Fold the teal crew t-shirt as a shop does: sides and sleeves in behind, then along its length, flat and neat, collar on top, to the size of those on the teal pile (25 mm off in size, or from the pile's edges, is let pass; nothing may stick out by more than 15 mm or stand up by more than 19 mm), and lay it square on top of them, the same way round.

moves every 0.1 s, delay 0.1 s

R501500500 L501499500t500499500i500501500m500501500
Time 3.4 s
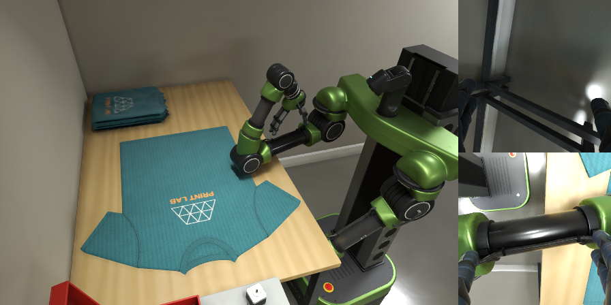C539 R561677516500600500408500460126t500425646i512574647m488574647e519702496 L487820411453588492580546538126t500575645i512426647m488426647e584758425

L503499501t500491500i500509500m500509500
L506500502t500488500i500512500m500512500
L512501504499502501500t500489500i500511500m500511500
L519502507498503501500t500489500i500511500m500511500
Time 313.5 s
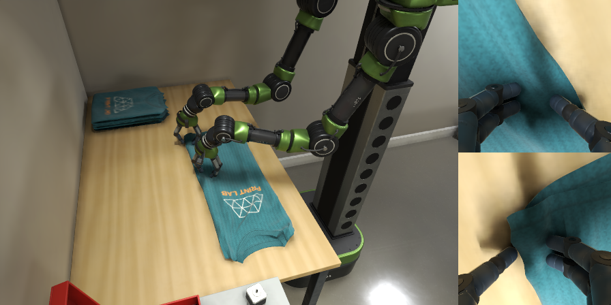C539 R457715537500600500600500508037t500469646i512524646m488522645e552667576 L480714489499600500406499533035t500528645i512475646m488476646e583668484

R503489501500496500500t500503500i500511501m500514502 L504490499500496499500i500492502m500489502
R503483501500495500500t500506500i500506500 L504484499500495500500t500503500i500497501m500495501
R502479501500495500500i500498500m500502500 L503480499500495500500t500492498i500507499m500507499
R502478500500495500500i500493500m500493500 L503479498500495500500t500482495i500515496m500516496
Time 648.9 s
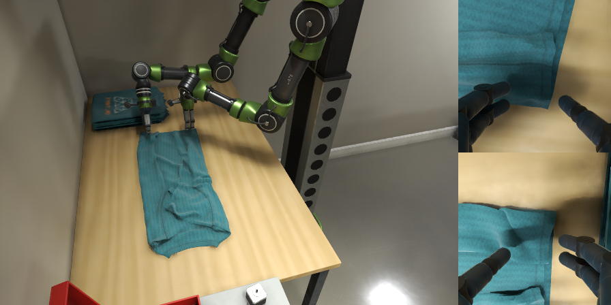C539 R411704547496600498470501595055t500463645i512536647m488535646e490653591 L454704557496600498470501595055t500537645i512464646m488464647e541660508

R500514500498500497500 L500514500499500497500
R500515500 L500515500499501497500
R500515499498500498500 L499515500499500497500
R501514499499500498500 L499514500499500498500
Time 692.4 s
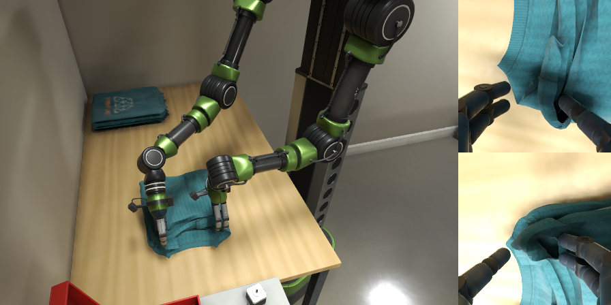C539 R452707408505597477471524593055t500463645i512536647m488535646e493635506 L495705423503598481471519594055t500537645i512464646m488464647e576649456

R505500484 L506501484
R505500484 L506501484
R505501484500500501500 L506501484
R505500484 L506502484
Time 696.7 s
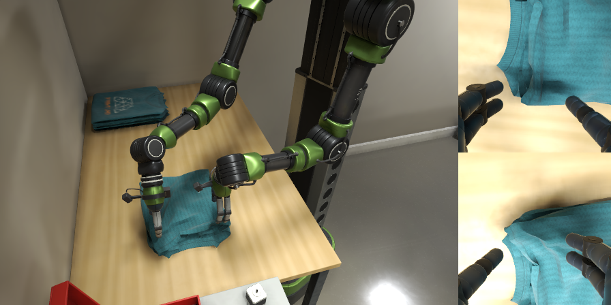C539 R449694410495600498470500595072t500455645i512544647m488544646e493632502 L494694425490599497471500596072t500545645i512456646m488456647e578649455

L501499501
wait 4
R501500500
hold
hold
hold
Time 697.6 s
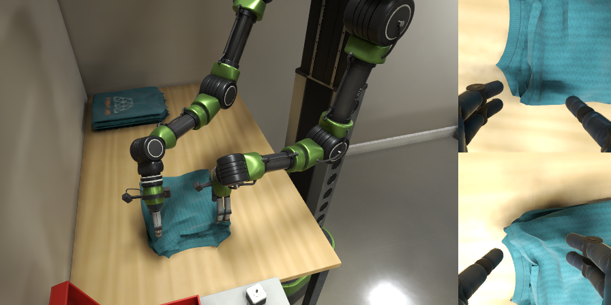C539 R449694410495600498470500595072t500455645i512544647m488544646e493632501 L495694425490599497471500596072t500545645i512456646m488456647e579649455

Rm500499500 L500500500501500500500t500498500i500502500m500503500
R500501500501500500500t500505500i500496500m500496500 L500501500t500495500i500504500
R501503499t500502500i500498500m500498500 L500503499502500500500t500498500i500502500
R501506498502500500500t500507500i500495500m500495500 L501505498502500499500t500494500i500505500m500504500
R502509498502500500500t500499500i500499500m500500501 L501507497503500498500t500501500i500499500m500501500
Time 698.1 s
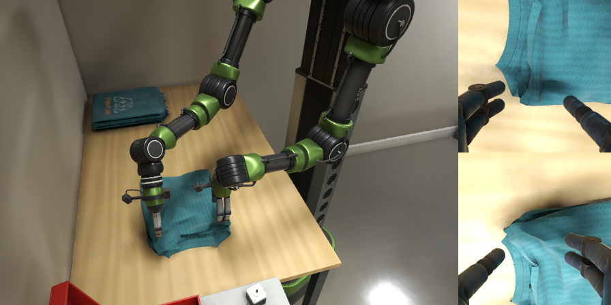C539 R449694410495600499470500595067t500457645i512542647m488542646e492631501 L494694424490599498471499596066t500542645i512459646m488458647e578649455

R501511497502500500500t500499500i500501500 L500509496504500498500i500499500
R502513497503500499500i500501500m500501500 L500511496506500498500m500499500
R501514497503500499500i500501500 L500513496506500498500
R501514498 L500514496506500498500m500499500
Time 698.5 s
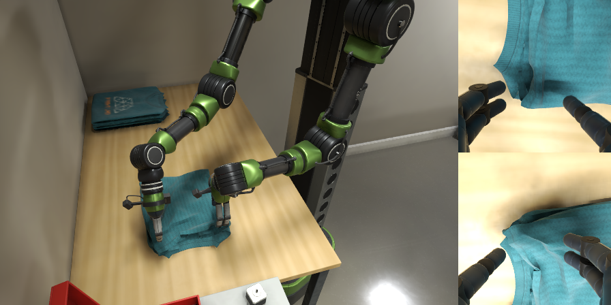C539 R449699408496600502470496595067t500457645i512541647m488541647e491628496 L494698423493600504470494595066t500542645i512459646m488459647e575648452

R501515499502500499500 L501515497505500498500
R502515499 L501516498504500498500
R502515500 L501517499
R501514500 L501517500
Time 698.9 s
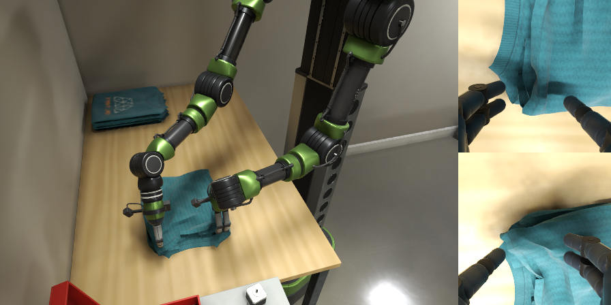C539 R450704408497600505470494595067t500457645i512541647m488541647e489625494 L494703422495599510470489595066t500543645i512459646m488459647e573648450

R501513501500500499500 L501516500500500499500
R500511501 L501514500
R501509502 L500511500
R500506501 L500508501
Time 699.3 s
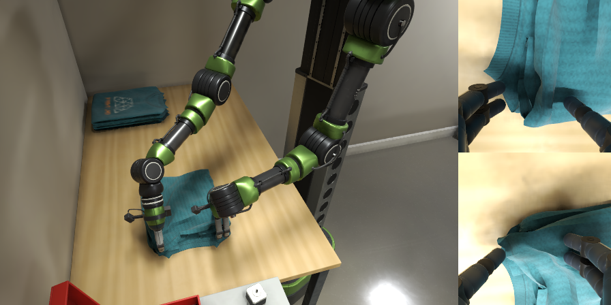C539 R450709407498600505470494595067t500457645i512541647m488541647e488622491 L495709421496599511470489595067t500543645i512459646m488459647e572647449

R501503501 L500505501
hold
hold
hold
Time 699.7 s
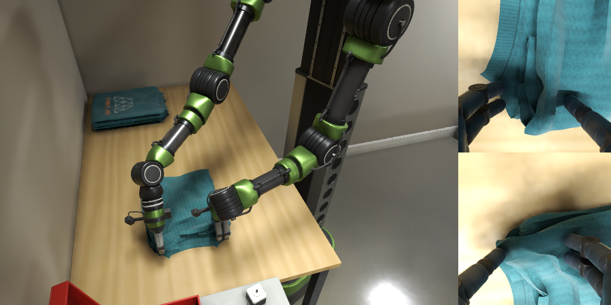C539 R450711407498600505470494595067t500457645i512541647m488541647e487620489 L495712421496599511470489595067t500543645i512459646m488459647e572647449

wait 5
R501499502 L501500501
R501501502 L501501501
R501502502 L500503501
R501503502 L500504501
R501503502 L500504501
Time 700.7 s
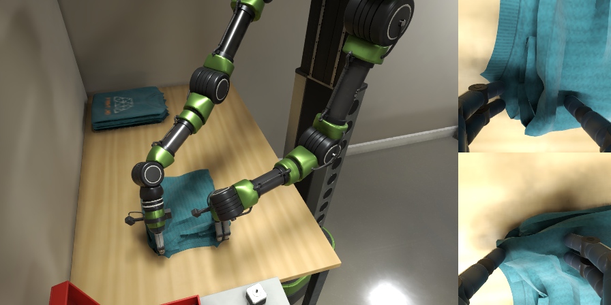C539 R450712407498600505470495595067t500457645i512541647m488541647e486620489 L495712421496599511470489595067t500543645i512459646m488459647e572647449

R500503502 L500504502
R501502502m500501500 L500504502
R501502502 L500504501
L501504501
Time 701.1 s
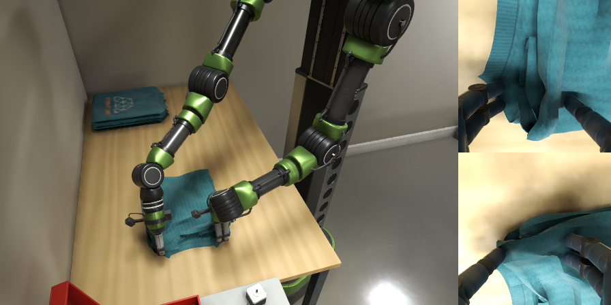C539 R450713407498600505470494595067t500457645i512541647m488541647e486618488 L494714421496599511470489595067t500543645i512458646m488459647e572647449

R501501502 L501503501
R501502502
Li500500501m500499500
Ri500501500
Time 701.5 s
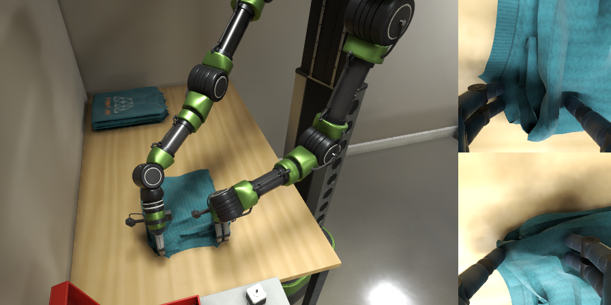C539 R450714407498600505470494595067t500457645i512541647m488541646e485616487 L494714421496599510470489595067t500543645i512458646m488459647e572647449

hold
Rm500501500 Lt500499500
hold
Lm500498500
hold
Li500500501
hold
Rm500501501
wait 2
Li500500501
Ri500500501 Lt500499501
Rm500501500
hold
Rt500505500i500495500m500496500 Lt500495500i500505501m500505500
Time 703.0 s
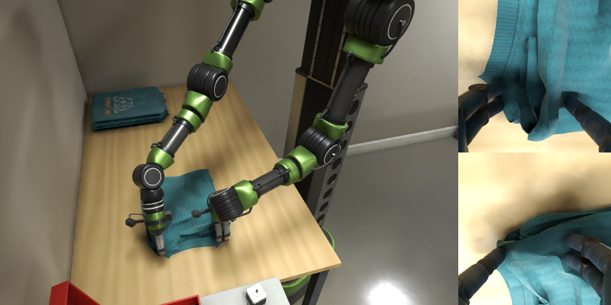C539 R450714407498600505470494595067t500457645i512542647m488542647e485616486 L494714421496599510470490595067t500543646i512458647m488458647e572647449

R500502504m500495500 L500503502t500496499i500505500
R500502505t500505500 L500503503t500495499m500505500
R500502505t500505500i500495500m500495500 L500503504t500495500i500505500m500505500
R500502505t500505500i500495500m500495500 L500502505t500495500i500505500m500505500
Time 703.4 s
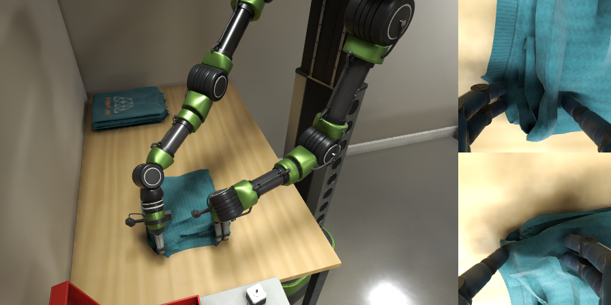C539 R449714408498600506470494595059t500463645i512539647m488538647e485617487 L494714422496599510470489595059t500539645i512462646m488463647e572647449

R500502505t500505500i500495500m500495500 L500502505t500495500i500505500m500505500
R500502505t500505500i500495500m500495500 L500503504t500495500i500505500m500505500
R500502505t500505500i500495500m500495500 L500503504t500495500i500505500m500505500
R500502505t500505500i500495500m500495500 L500502504t500495500m500505500
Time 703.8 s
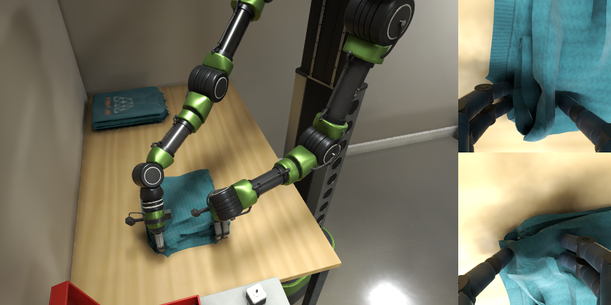C539 R449714409498600506470494595050t500468646i512535646m488535647e485618489 L494714423496599510470489595050t500534646i512466646m488468647e572647449

R500502506t500505500i500495500m500495500 L500502505t500495500i500504501m500505500
R500502506t500505500i500495500m500495500 L500503505t500495500i500504501m500505500
Rt500505500i500495500m500495500 L500503504t500495500i500504501m500505500
R500503505t500505500i500495500m500495500 L500503504t500495500i500505500m500505500
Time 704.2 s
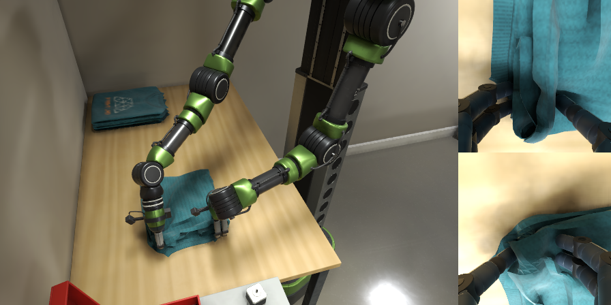C539 R449714410498600506470494595040t500473646i512531646m488531646e486620490 L493714424496599510470489595042t500531646i512469647m488473647e572647450

R500503505t500505500m500495500 L500503504t500495500i500505500m500505500
R500503506t500506500i500496500 L500503505t500494500i500505500m500505500
R500502506i500496500m500495500 L500502505i500505500m500505500
R500502506t500506499i500496500 L500503504t500494500i500505500m500505500
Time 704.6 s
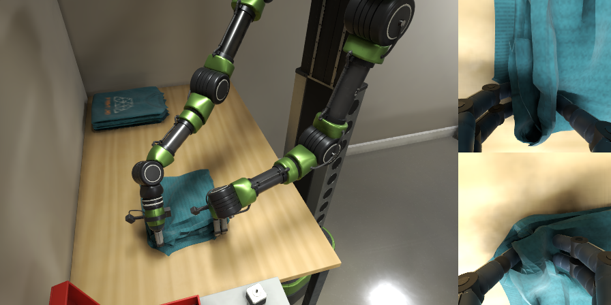C539 R449714411498600505470494595032t500479646i512528646m488527646e487622492 L493714425496599511470489595033t500526646i512473647m488478647e572647450

R500503505t500506500i500496501m500496501 L500503504t500494500i500505500m500506500
R500503505t500506500i500496501m500496501 L500503504t500494500i500505500m500506500
R500503506t500505500i500496501m500495500 L500503504t500500499i500505500m500506500
R500503506t500506500i500495500m500494500 L500503504i500506500m500506500
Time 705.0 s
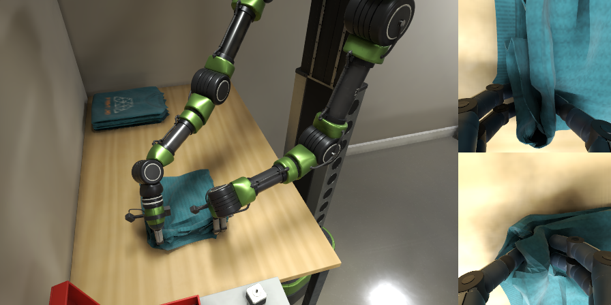C539 R448714412498600505470494595024t500483646i512525647m488524647e487623493 L493714426496599511470488595026t500523646i512476647m488483647e572647450

R500503506t500507500i500495500m500494500 L500503504t500501500i500506500m500507500
R500503505t500507499i500495500m500495500 L500503505i500506499m500507499
Rt500501499i500495500m500494500 Lt500501501i500506500m500508499
Ri500495500m500494500 Lt500501500i500506499m500508499
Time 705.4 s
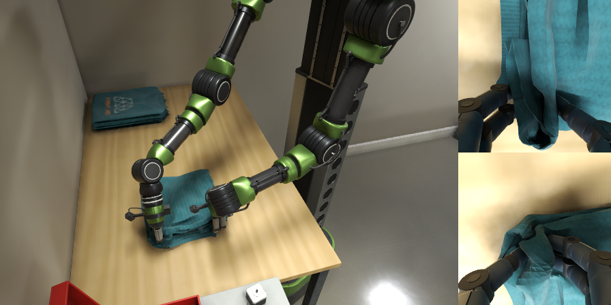C539 R448714413498600505470494595016t500487646i512521647m488520647e487624494 L492714427496599511470489595022t500524645i512481647m488488647e572647450

Ri500494500m500494500 Li500506499m500507499
Rm500498499 Li500507499m500507499
Ri500494499 Lm500508499
R501503502i500498499m500498499 L501504502t500501500i500506500
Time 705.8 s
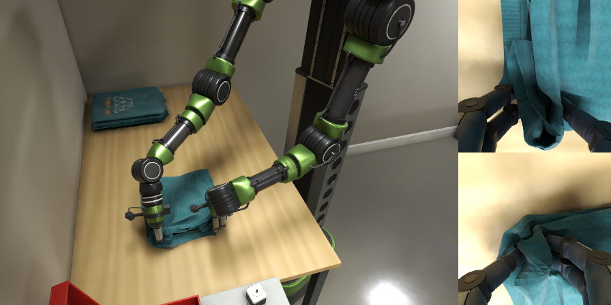C539 R448714413498600505470494595017t500485646i512518647m488519647e487624494 L492714427496599511470489595019t500526645i512485647m488493648e572647450

Rt500515493i500488495m500487496 Li500506500m500507499
Rt500527485i500479491m500478491 Li500506499
Rt500532480i500473488m500473488 Lt500500501i500507499
L501503503i500507499
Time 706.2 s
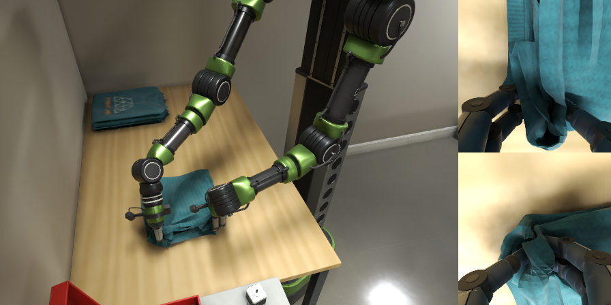C539 R448714413498600505470494595006t500491643i512515645m488513645e487624494 L492714427496599511470489595018t500528645i512489647m488497648e572647450

Rt500527483
Ri500477489 Li500507499
Lt500499499i500507499
Li500507499
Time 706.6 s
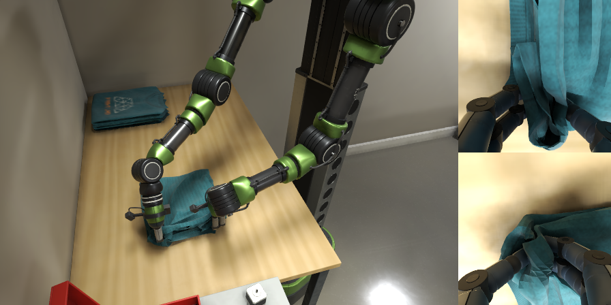C539 R448714413498600505470494595005t500491643i512514645m488512645e487625494 L492714427496599511470488595017t500529646i512492648m488497648e572647450

Lt500498499i500503498
Lt500484496i500512494m500513493
Lt500471489i500521488m500522487
Lt500465484i500526485m500526483
hold
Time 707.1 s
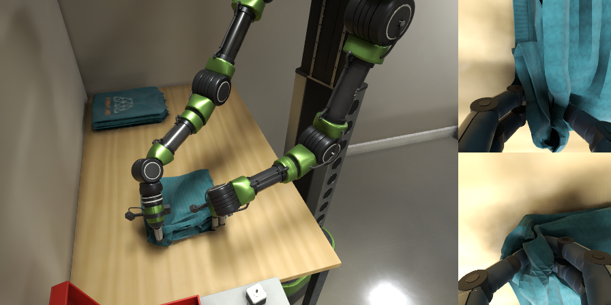C539 R448714413498600505470494595005t500491643i512514645m488512644e487625494 L492714427496599511470488595005t500523644i512499645m488502646e572647451

Lt500470486
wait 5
R501501502 L502501501499500499500
R501499502 L502499501
R500496503499501501500 L502496502498500500500
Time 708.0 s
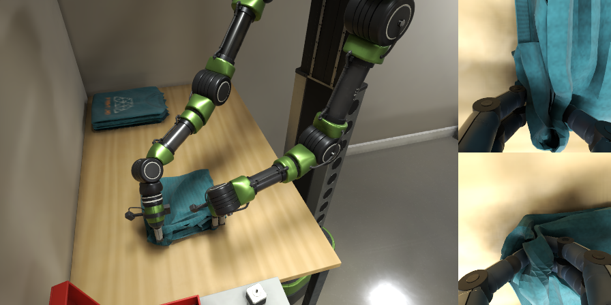C539 R448713413498600505470494595005t500491643i512514645m488512644e488625495 L492714427496599510470489595004t500523643i512500644m488502645e572648451

R500492503498501501500 L502492503497500500500
R500487504497500501500 L502488504495500500500
R500483504496500501500 L501484504495500500500
R499480505496500502500 L501481505495500502500
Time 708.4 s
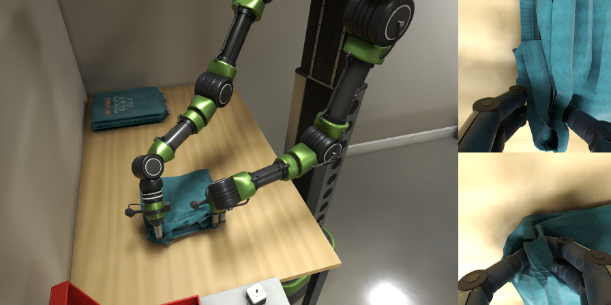C539 R448711414497600503470496595004t500491643i512514645m488512644e489628498 L493711428496600506470493595004t500523643i512500644m488502645e574648452

R499479506496500503500 L501479507495500503500
R499478507497500503500 L501478508495500504500
R498478508497500503500 L500478508495500504500
R498479509497500503500 L499479509496500504500
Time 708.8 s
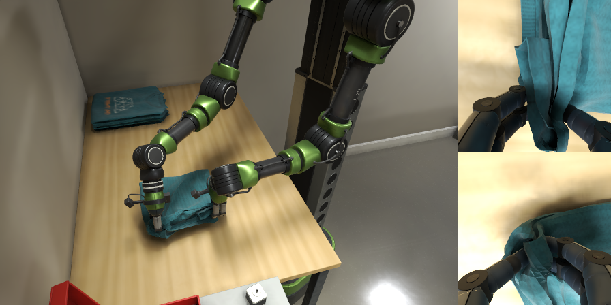C539 R447702416493600498470500595004t500491643i512514645m488512644e493634505 L493703430492600499470498595004t500523643i512500644m488502645e578649456

R497480510497500503500 L498479510496500504500
R497480509497500503500 L498480511496500503500
R497482510497500503500 L498482511496500503500
R498485509 L499485510497500503500
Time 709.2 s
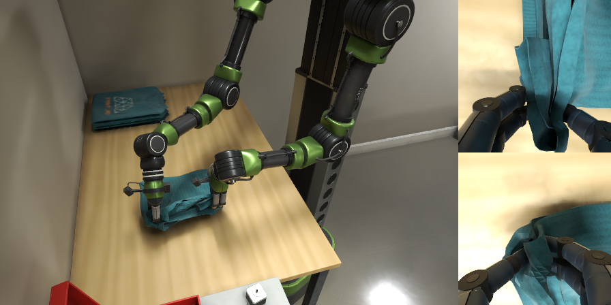C539 R446695419490599494470502595004t500491643i512514645m488512644e496638510 L491696433488599494470502595004t500523643i512500644m488502645e581650458

R499488508498501502500 L499488508498500503500
R499491505 L500491506498500502500
R500495504 L500494504
R500497502 L500497502
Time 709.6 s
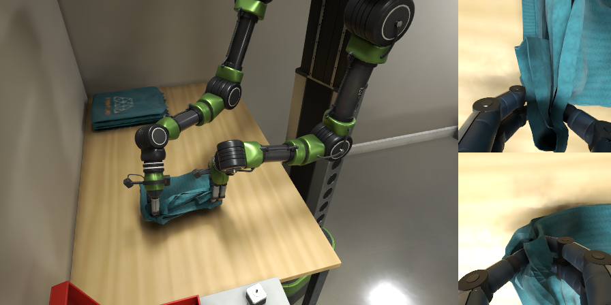C539 R445692421488599493471503596004t500491643i512514645m488512644e497639512 L491693435485599492470504595004t500523643i512500645m488502645e582650459

L500499501
hold
hold
hold
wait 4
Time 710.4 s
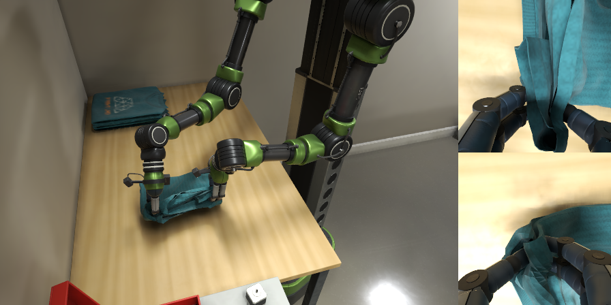C539 R445692421488599493471503596004t500491643i512514645m488512644e497639513 L491692436485599492470504595004t500523643i512500645m488502645e582650459

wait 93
R500498502 L501498502
R500496503499500501500 L500497503499500501500
R499494505 L500494505499500502500
R498492506499499502500 L499492507498500502500
R498489509498499502500 L499488509498500503500
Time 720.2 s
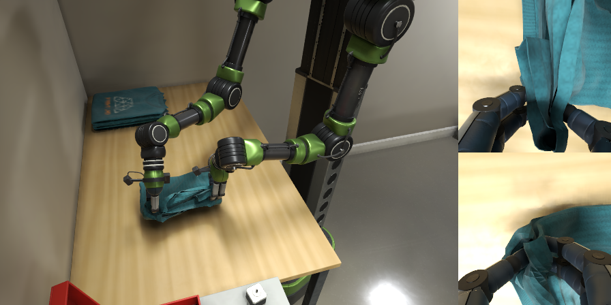C539 R444691422487599492470504595004t500491643i512514645m488512644e497640514 L491691437484598490470504595004t500522643i512500645m488502645e583650460

R497486511498500503500 L498486511498500504500
R497483513498500504500 L498483513497500505500
R496481513498500504500 L498482514497500505500
R496481514497500504500 L497481515497500505500
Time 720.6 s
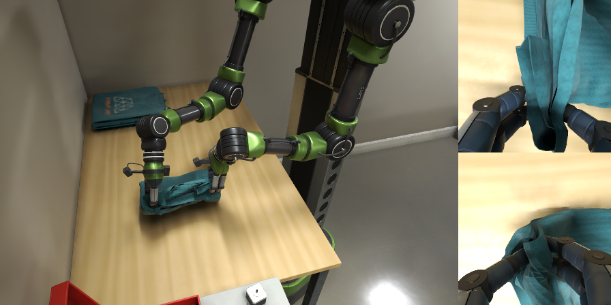C539 R443686426483598490470505595004t500491643i512514645m488512644e498641516 L490686440480597487470506595004t500522643i512500645m488502645e585650461

R496481514497500504500 L496481514497500505500
R496482514497500504500m500479490 L496481514497500505500
R496482514498500504500 L497481514497500505500
R495481513497499504500 L497481514497500505500
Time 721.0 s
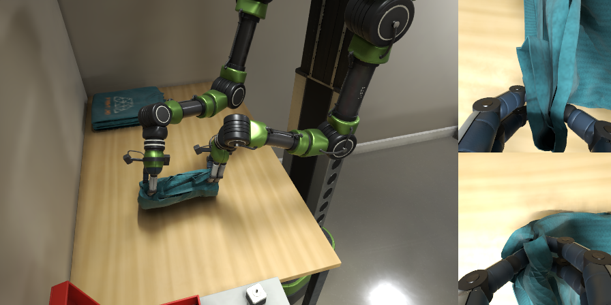C539 R441680430479597486469507595004t500491643i512514645m488512644e500644521 L488680445474595484469508595004t500522643i512500645m488502645e587650462

R496481513497499504500 L497480513497499505500
R496481513497500504500 L497480513497500505500
R496480512498500504500 L496480514497500505500
R496480512498500504500 L496480514497500505500
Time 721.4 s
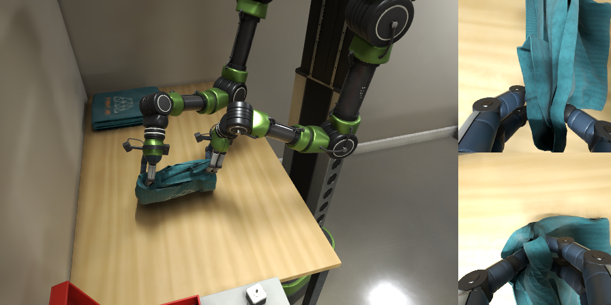C539 R439672435474595483468509595004t500491643i512514645m488512644e502645525 L486672450468593480468510594004t500522643i512499645m488502645e588651463

R496480512498500504500 L495480515497500505500
R496480512497500504500 L495480515497500505500
R495479512497500504500 L495479515497500505500
R496479512497500504500 L495479515497500504500
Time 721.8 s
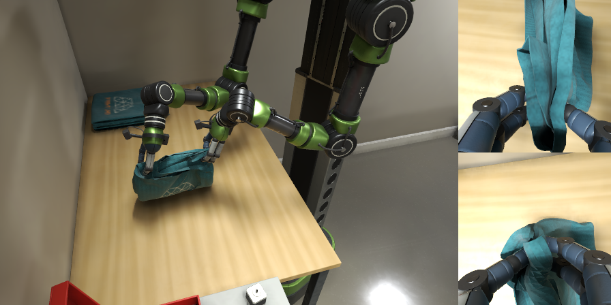C539 R437665439469593480468510594004t500491643i512514645m488511644e503646527 L484665455463590476468512594004t500522643i512499645m488502645e587651463

R496480512498500504500 L495479514498500505500
R496480511498500505500 L496480513498500505500
R495481511497500505500 L497481511498500505500
R495481511497500504500 L497481510497500504500
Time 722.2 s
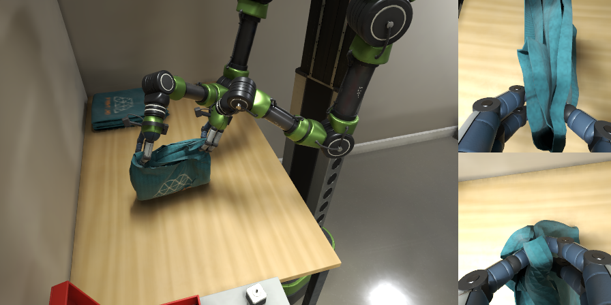C539 R436659443465591477467511594004t500491643i512514645m488511644e503646528 L482659459459587474467512594004t500522643i512499645m488502645e586650463

R496482511497501504500 L498482508497500504500
R496483510497502504500 L498483505496502504500
R495485510496503504500 L499484502496503504500
R494485510494504504500 L498485500495504503500
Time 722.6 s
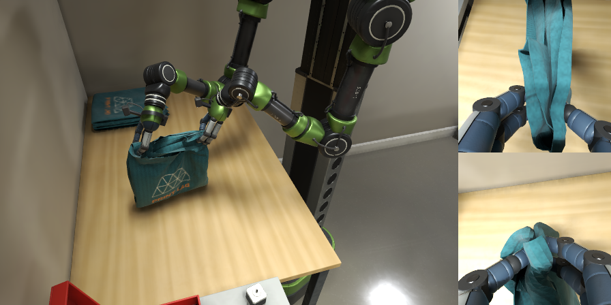C539 R434653446460588474468513594004t500491643i512514645m488511644e504647530 L480653461454584471467515593004t500522643i512499645m488502645e585650463

R493485510493505504500 L498485499494505503500
R492486509493505504500 L496486498494506502500
R491486509493506504500 L495486497494506502500
R490487508493506504500 L493486496494506502500
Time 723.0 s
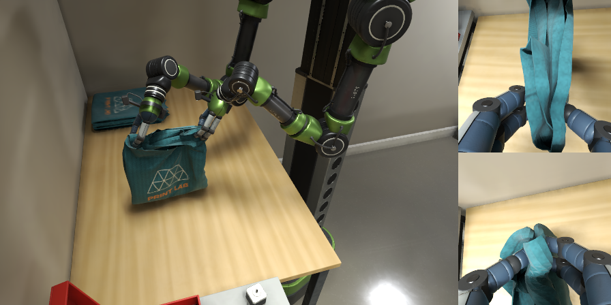C539 R431648449455584470473519594004t500491643i512514645m488511644e506648533 L479648460450581468473520594004t500522643i512499645m488502645e582650463

R489487508493506504500 L491486495493506502500
R488488507493506504500 L491487495493506502500
R488488507493506504500 L490488494493506502500
R488489506493506505500 L490489494494506502500
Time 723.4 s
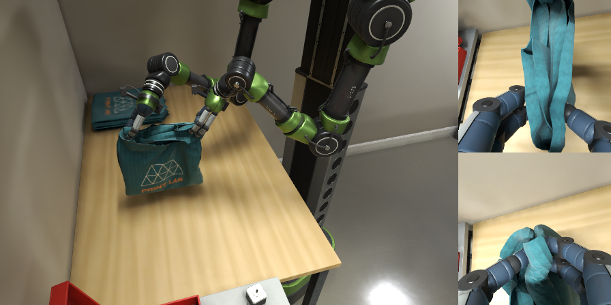C539 R426643452449579466479527594004t500491643i512514645m488511644e507648536 L475643458445576465480528594004t500522643i512499645m488502645e576649463

R488489506493505505500 L489489494494506502500
R488491506493505505500 L489489494494506502500
R488491507492506504500 L489490493493506502500
R488492506492506503500 L489491493493506502500
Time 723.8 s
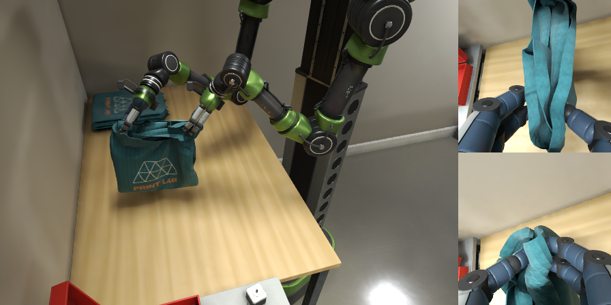C539 R421639454442573463484534593004t500491643i512514645m488511644e508649537 L470639456441572463486535593004t500522643i512499645m488502645e572648463

R488493506492506502500 L489493493492506501500
R488493506492506501500 L488493492492506500500
R488494505491506500500 L487493491491506499500
R488493504491506499500 L487493489491506499500
